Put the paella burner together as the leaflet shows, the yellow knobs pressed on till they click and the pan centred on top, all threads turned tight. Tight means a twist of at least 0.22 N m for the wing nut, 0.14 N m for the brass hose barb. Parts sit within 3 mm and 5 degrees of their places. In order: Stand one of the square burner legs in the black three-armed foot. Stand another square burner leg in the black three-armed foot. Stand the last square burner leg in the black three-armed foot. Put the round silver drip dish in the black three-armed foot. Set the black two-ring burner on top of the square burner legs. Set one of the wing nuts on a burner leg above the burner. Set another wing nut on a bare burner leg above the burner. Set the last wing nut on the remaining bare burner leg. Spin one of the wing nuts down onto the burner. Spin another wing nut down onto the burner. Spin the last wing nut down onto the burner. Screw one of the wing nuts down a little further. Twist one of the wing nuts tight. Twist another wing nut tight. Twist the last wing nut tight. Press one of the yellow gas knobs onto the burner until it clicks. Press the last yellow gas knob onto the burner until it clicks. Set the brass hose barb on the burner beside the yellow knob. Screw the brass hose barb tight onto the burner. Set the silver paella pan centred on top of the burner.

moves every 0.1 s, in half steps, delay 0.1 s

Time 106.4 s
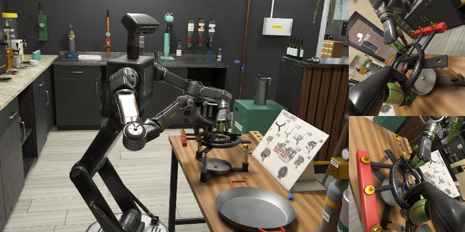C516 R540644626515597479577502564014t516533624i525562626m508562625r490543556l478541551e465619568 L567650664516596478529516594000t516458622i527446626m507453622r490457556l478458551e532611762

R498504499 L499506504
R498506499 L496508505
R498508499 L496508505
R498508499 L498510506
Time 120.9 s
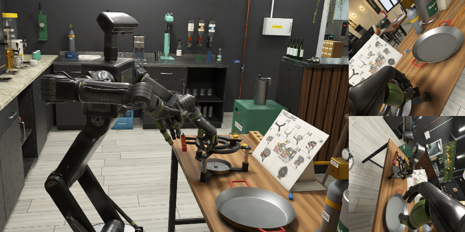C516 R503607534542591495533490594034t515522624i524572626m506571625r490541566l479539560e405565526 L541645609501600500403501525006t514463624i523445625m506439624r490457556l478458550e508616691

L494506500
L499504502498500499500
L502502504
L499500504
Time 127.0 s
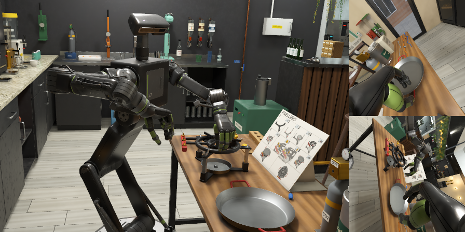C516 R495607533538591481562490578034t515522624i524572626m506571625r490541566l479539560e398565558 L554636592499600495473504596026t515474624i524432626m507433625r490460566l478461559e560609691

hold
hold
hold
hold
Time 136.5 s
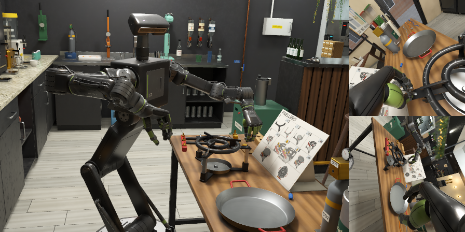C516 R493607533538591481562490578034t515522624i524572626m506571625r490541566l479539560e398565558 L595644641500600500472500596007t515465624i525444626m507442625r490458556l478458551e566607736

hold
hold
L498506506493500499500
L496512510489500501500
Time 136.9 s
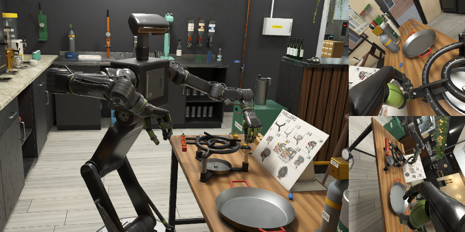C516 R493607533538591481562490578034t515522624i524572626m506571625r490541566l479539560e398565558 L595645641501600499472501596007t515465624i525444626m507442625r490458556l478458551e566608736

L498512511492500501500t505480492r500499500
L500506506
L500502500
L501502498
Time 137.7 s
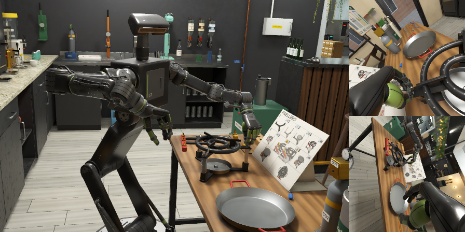C516 R493607533538591481562490578034t515522624i524572626m506571625r490541566l479539560e398565558 L595648642500600495473505596007t516465624i525443626m507442625r490457556l478458551e564610739

hold
L499500502
L499506502
L500510503
hold
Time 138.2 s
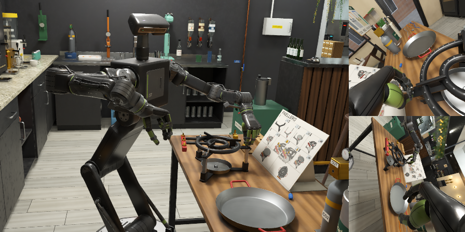C516 R493607533538591481562490578034t515522624i524572626m506571625r490541566l479539560e398565558 L595648642500600495472505596007t516465624i525443626m507442625r490457556l478458551e564610739

hold
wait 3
L498498506
L499498507
hold
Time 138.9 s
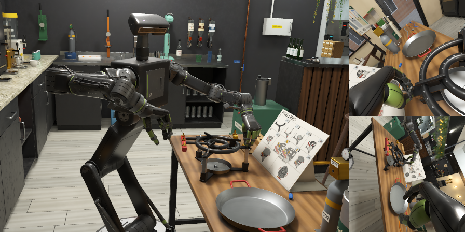C516 R493607533538591481562490578034t515522624i524572626m506571625r490541566l479539560e398565558 L595649642500600494473505596007t516465624i525443626m507442625r490457556l478458551e564610739

hold
L500500503500522500500
L500500503500544500500
L499500504500564500500
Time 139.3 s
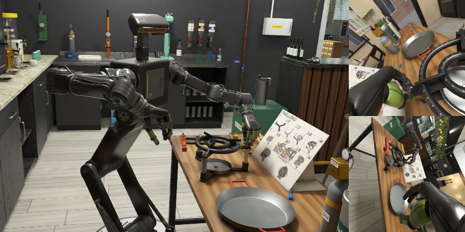C516 R493607533538591481562490578034t515522624i524572626m506571625r490541566l479539560e398565558 L595649642500600495478505597007t517465624i525443626m507442625r490457556l478458551e564610739

L497500503499576502500t501486495i497510497m499508497
L499498502499572502500t499495499i499503499m500503499
L499498502498558499500t498501500i500499500m500498500
L497498503498534499500t498503500i500497500m501496500
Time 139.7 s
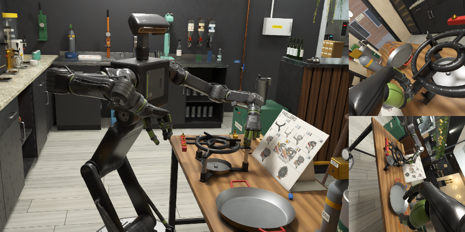C516 R493607533538591481562490578034t515522624i524572626m506571625r490541566l479539560e398565558 L595649643497600495532506595008t519466624i525442626m506443625r490457556l478458551e567609728

Lt498505499i500496499m501494500
Lt497509500i500488499m500491500r500500503l500502504
Lt497507500i499491499m499492500r500501504l500501503
Lt498503501i499496500m499496501r500502507l501502506
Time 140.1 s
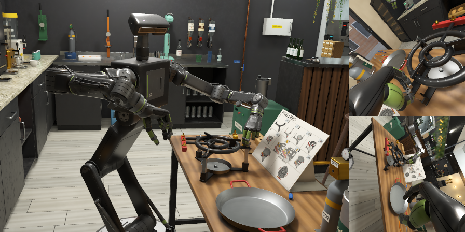C516 R493607533538591481562490578034t515522624i524572626m506571625r490541566l479539560e398565558 L595649643497600495541506591024t517473624i525433625m507434625r490458558l478459553e567608727

Ll501500503
Lm500501500r500499503l500500503
L499486502i500501500r500500502l500500502
L499472502r500500502
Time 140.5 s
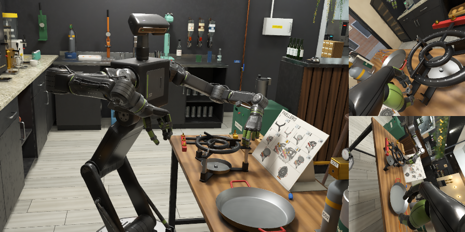C516 R493607533538591481562490578034t515522624i524572626m506571625r490541566l479539560e398565558 L595649643497600495541506591027t516474625i524432625m506432625r490459563l478460557e567608727

L500454503
L500444503r500501501l500500501
L499448504
L499460504e508478499
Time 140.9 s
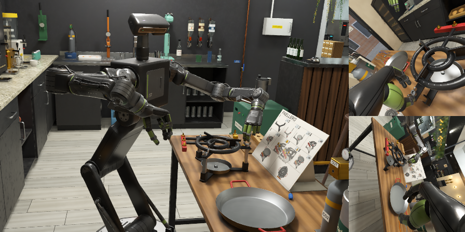C516 R493607533538591481562490578034t515522624i524572626m506571625r490541566l479539560e398565558 L595641642497600495541506591026t516474625i524433625m506433625r490459565l478460559e568605727

L499476502l501501501
L499490502
hold
hold
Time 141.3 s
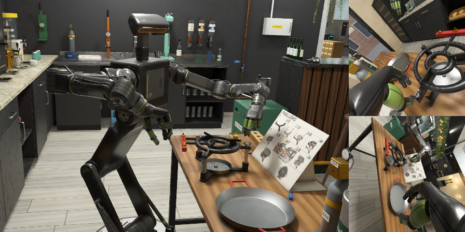C516 R493607533538591481562490578034t515522624i524572626m506571625r490541566l479539560e398565558 L595636643497600495541506591026t516474625i524433625m506433625r490460566l479461560e569602727

B500500502
B500499507
B500499516
B501498526
L500498503 B501497536
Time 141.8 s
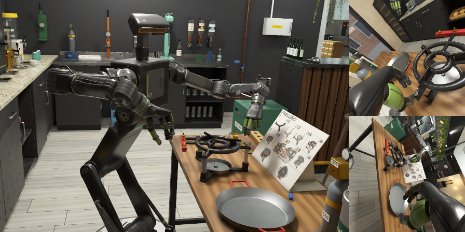C516 R496607534538591482561490579034t515522624i524572626m506571625r490541566l479539560e400565557 L595636645497600495539506592026t516474625i524433625m506433625r490460566l479461560e568602729

B501496544
B501496552
B501495560
B501494566
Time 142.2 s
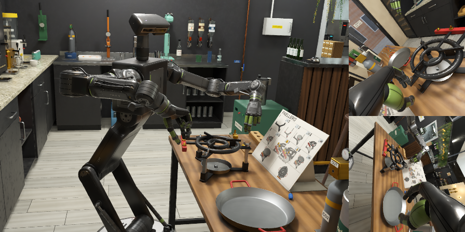C516 R514607538540591487550490586034t515522624i524572626m506571625r490541566l479539560e416565549 L598636661497600495527506596026t516474625i524433625m506433625r490460566l479461560e560602741

B501494572
B502494576
B502493579
B502493581
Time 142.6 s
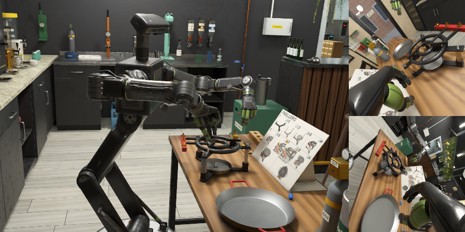C516 R541607550542591496531490595034t515522624i524572626m506571625r490541566l479539560e443565540 L597636688499600494506506600026t516474625i524433625m506433625r490460566l479461560e544602758

B502493583
B502494582
B501494581
B501494578
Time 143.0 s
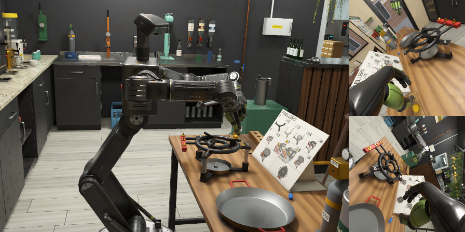C516 R572607574542591507504490599034t515522624i524572626m506571625r490541566l479539560e484565538 L589636723500600494479506598026t516474625i524433625m506433625r490460566l479461560e514602777

B502493574
B502494569
B501495564
B501495557
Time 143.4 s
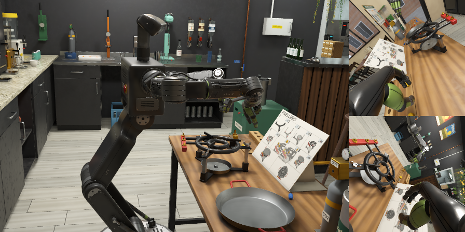C516 R589607596540591515485490598034t515522624i524572626m506571625r490541566l479539560e506565542 L577636745501600494460506592026t516474625i524433625m506433625r490460566l479461560e497602783

B501495550
B501496541
B500498532
B500499523
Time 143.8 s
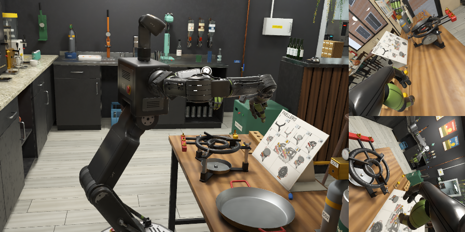C516 R599607615537591521470490595034t515522624i524572626m506571625r490541566l479539560e525565549 L565636760502600494447506584026t516474625i524433625m506433625r490460566l479461560e480602785

B500499514
hold
hold
hold
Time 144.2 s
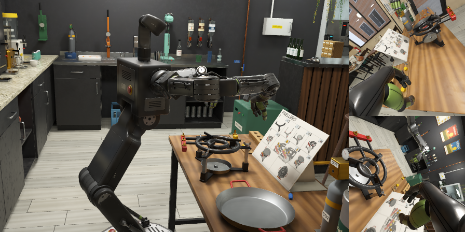C516 R601607621536591523466490593034t515522624i524572626m506571625r490541566l479539560e531565552 L560636764502600495443506582026t516474625i524433625m506433625r490460566l479461560e474602786

hold
hold
R499510520500504500500t500503500i500495500m501497500 L475490513506500490500
R502526541497508500500t500504500i500494500m501495500 L451480529514498478500
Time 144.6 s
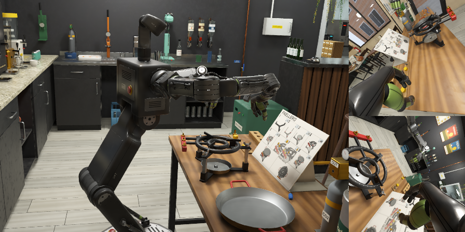C516 R602607620536591523466490593034t515522624i524572626m506571625r490541566l479539560e531565552 L560636764502600495443506582026t516474625i524433625m506433625r490460566l479461560e475602786

R502544568496512502500t500504500 L421470548520496467500
R505556586497516500500t500501500m500499500 L402462558523496461500
R507564599499518502500t500508499i499496499m499497499r500500498l500500498 L391458565522496466500
R511568604500520500500t500502500i500499500m500499500r500500499l500500499 L392456568517496475500
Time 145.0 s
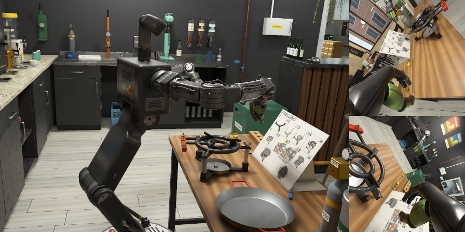C516 R603616633537591518474492596025t515526624i524566626m507567625r490541566l479539560e538574554 L547630773524597509442507581026t516474625i524433625m506433625r490460566l479461560e451602793

R513570604501520498500t500506499i500497499m500496499r500500498l500501499 L394456567512496486500
R513570604503520497500t500498500i500502500m500501500r500500501l500500501 L395454570505496494500
R512570603504520501500i500502500 L395454570
R512568603506520505500t499497501m500502501 L395454570498498499500
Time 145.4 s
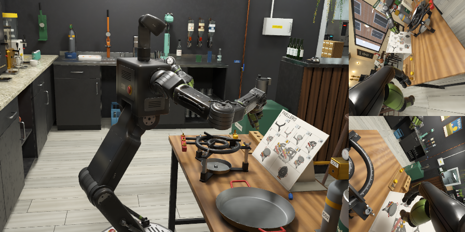C516 R607633658539591513490491599020t515530624i523564625m506565625r490541565l478539559e551600569 L521619790536591519441507580026t516474625i524433625m506433625r490460566l479461560e417586792

R512570603505518510500 L397456570497496497500
R513570601504518514500 L404458565497496497500
R516570601500520521500 L426468549497498497500e457446473
R517570602495520530500 L447476534e472474481
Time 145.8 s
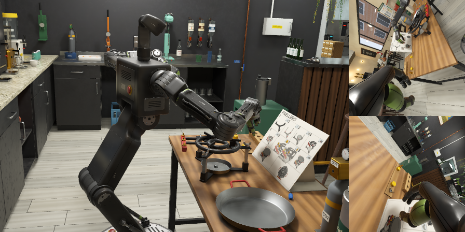C516 R609646677533594511503487599023t515528624i523566625m506566625r490541566l478539559e557612584 L503612804537591519439509579026t516474625i524433625m506433625r490460566l479461560e404572787

R519568601491518535500 L473488516498500499500
R517562591490516533500 L490496505500500500500
R512550571491514529500
R508532546493510520500 L498496496
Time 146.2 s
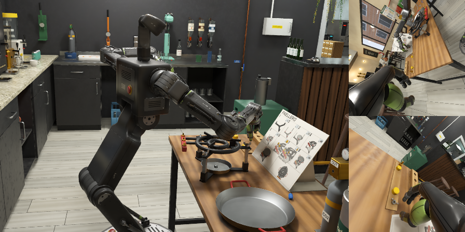C516 R612661699510599503518495598023t515528624i523566625m506566625r490541566l478539559e563619611 L496609809539590518439511578026t516474625i524433625m506433625r490460566l479461560e400568784

R503514521496506510500
hold
R500498497500500500500
hold
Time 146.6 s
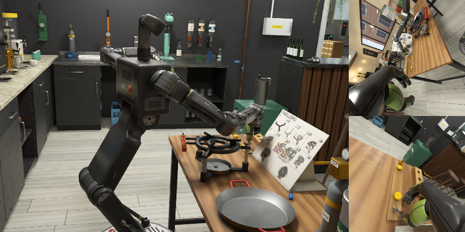C516 R613666705500600500523500597023t515528624i523566625m506566625r490541566l478539559e564619621 L496609808538591518439510578026t516474625i524433625m506433625r490460566l479461560e400568784

hold
hold
hold
R501498496 L500498494
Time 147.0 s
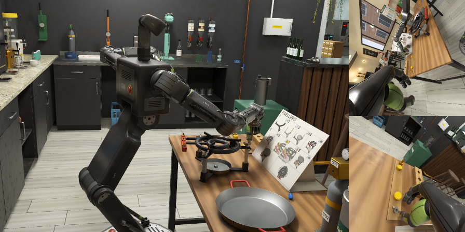C516 R613666705500600500523500597023t515528624i523566625m506566625r490541566l478539559e564619621 L496609809538591518439510578026t516474625i524433625m506433625r490460566l479461560e400568784

R502498494 L501498493
hold
hold
hold
R497516497
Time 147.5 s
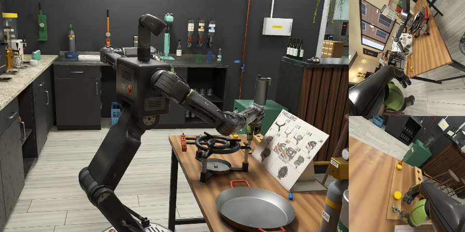C516 R613666705500600500523500597023t515528624i523566625m506566625r490541566l478539559e564619621 L496609808538591518439510578026t516474625i524433625m506433625r490460566l479461560e400568784

R496536499
R497550497
R498550499
R498542499
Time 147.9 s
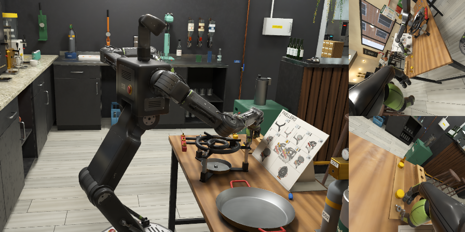C516 R613674705500600500523500597023t515528624i523566625m506566625r490541566l478539559e562622623 L496609808538591518439510578026t516474625i524433625m506433625r490460566l479461560e400568784

R500530497
R500516497
hold
R498498499500502500500
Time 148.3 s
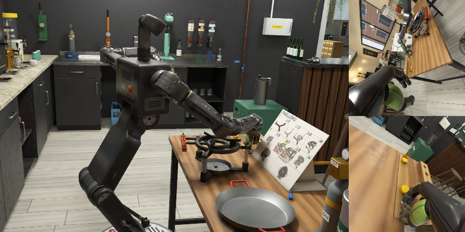C516 R613679705500600500523500597023t515527625i523566625m506566625r490541566l478539559e561623624 L496609808538591518439510578026t516474625i524433625m506433625r490460566l479461560e400568784

Rt500506500i500495500m500495500
hold
Rt500506500i500495500m500495500
Rt500506500i500495500m500495500
